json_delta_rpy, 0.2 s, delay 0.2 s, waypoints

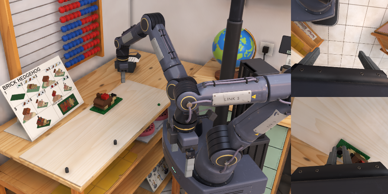R 226 -686 134, 0 0 -100, 10 100 0, 14. L 241 270 337, 0 0 -100, 0 100 0, 110. Base. Camera 564 1016 1021, -23 -83 -50, -97 26 1

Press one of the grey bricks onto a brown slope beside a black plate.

{"right": {"position": {"x": 101.2, "y": 21.4, "z": 1.1}, "rotation": {"roll": 0.3, "pitch": 0.1, "yaw": 41.1}, "grip": 0.00}, "left": {"position": {"x": 0.1, "y": 0.3, "z": -0.5}, "rotation": {"roll": -0.1, "pitch": 0.0, "yaw": 0.0}}, "base": {"forward": 0.2, "left": -0.3, "turn_left": 0.0}}
